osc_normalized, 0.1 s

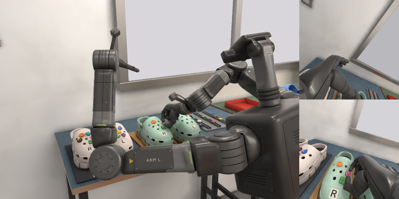R 502 90 101, 35 30 -89, 91 -33 25, 7, tips 18 31 107, 18 62 108, 6 44 66, -10 41 59, -22 40 54. L 565 232 358, 21 -90 -38, -98 -21 -3, 96, tips 15 12 123, 21 -106 124, 4 -106 125, -13 -107 122, -28 -104 102. Base. Camera -279 761 509, 76 -58 -27, -61 -79 -3

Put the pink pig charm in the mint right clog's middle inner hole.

[0.000, 0.000, 0.000, 0.000, 0.000, 0.000, 0.93, 0.000, 0.000, 0.000, 0.000, 0.000, 0.000, 0.000, 0.000, 0.000, 0.000, 0.000, 0.000, 0.000, 0.000, 0.000, 0.000, 0.000, 0.000, 0.000, 0.000, 0.000, -1.00, 0.000, 0.000, 0.000, 0.000, 0.000, 0.000, 0.000, 0.000, 0.000, 0.000, 0.000, 0.000, 0.000, 0.000, 0.000, 0.000, 0.000, 0.000]
